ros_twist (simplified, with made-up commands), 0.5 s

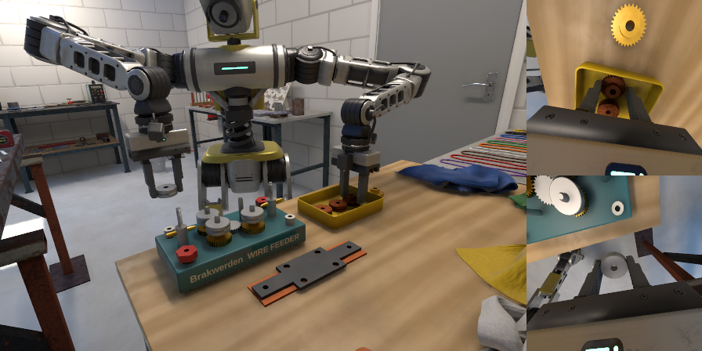R 426 -147 111, 0 0 -100, 51 -86 0, 43. L 325 284 26, 0 0 -100, 87 50 0, 44. Base. Camera 1008 39 327, -95 3 -32, 5 100 -5

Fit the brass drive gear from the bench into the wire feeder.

right_twist: {linear: {x: 0.000, y: 0.000, z: 0.000}, angular: {x: 0.00, y: 0.00, z: 0.00}}
right_gripper: {position: 0.033}
left_twist: {linear: {x: -0.049, y: 0.076, z: 0.072}, angular: {x: 0.00, y: 0.00, z: 0.00}}
left_gripper: {position: 0.044}
cmd_vel: {linear: {x: 0.000, y: 0.000}, angular: {z: 0.000}}
